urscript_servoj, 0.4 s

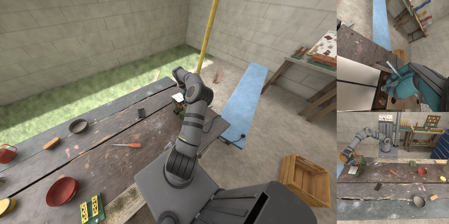R joints 63 54 40 68 -56 90 104, 382 -359 965, -8 29 -95, -62 -76 -18, 3, tips 13 30 104, 20 46 105, 5 46 105. Torso joints 594. Base. Head -38 52. Camera -1 111 1560, 49 -39 -78, -62 -78 0
servoj([1.0941, 0.9398, 0.7030, 1.1853, -0.9788, 1.5626, 1.8222])
rq_move(245)
set_thumb([0.013, 0.030, 0.104])
set_index([0.020, 0.046, 0.105])
set_middle([0.005, 0.046, 0.105])
set_torso([0.594])
set_base([0.000, 0.000, 0.0000])
set_head([-0.6689, 0.8994])

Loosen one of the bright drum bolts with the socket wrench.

servoj([1.0310, 0.8362, 0.6679, 1.4276, -1.1577, 1.4927, 2.1327])
rq_move(255)
set_thumb([0.013, 0.037, 0.101])
set_index([0.019, 0.041, 0.103])
set_middle([0.005, 0.043, 0.103])
set_head([-0.6675, 0.8993])
